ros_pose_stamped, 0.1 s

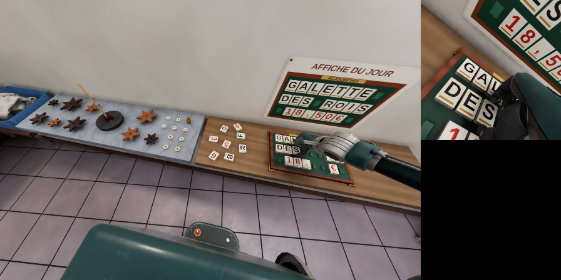R 522 -305 912, -1 0 -100, 100 0 -1, 24, tips 15 19 124, 15 72 125, 7 44 66, -10 41 59, -21 41 53. Base. Camera 123 10 1466, 55 12 -82, 21 -98 0
pose: {position: {x: 0.5216, y: -0.3052, z: 0.9123}, orientation: {x: -0.707, y: -0.707, z: 0.003, w: 0.003}}
gripper: {position: 0.0241}
thumb: {thumb_x: 0.0152, thumb_y: 0.0190, thumb_z: 0.1240}
index: {index_x: 0.0150, index_y: 0.0723, index_z: 0.1254}
middle: {middle_x: 0.0067, middle_y: 0.0439, middle_z: 0.0664}
ring: {ring_x: -0.0097, ring_y: 0.0415, ring_z: 0.0591}
little: {little_x: -0.0211, little_y: 0.0405, little_z: 0.0533}
base: {forward: 0.0000, left: 0.0000, turn_left: 0.000}

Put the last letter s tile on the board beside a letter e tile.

pose: {position: {x: 0.5214, y: -0.3055, z: 0.9093}, orientation: {x: -0.707, y: -0.707, z: 0.003, w: 0.003}}
gripper: {position: 0.0220}
thumb: {thumb_x: 0.0157, thumb_y: 0.0201, thumb_z: 0.1240}
index: {index_x: 0.0150, index_y: 0.0725, index_z: 0.1255}
middle: {middle_x: 0.0066, middle_y: 0.0439, middle_z: 0.0663}
ring: {ring_x: -0.0098, ring_y: 0.0415, ring_z: 0.0589}
little: {little_x: -0.0207, little_y: 0.0406, little_z: 0.0532}
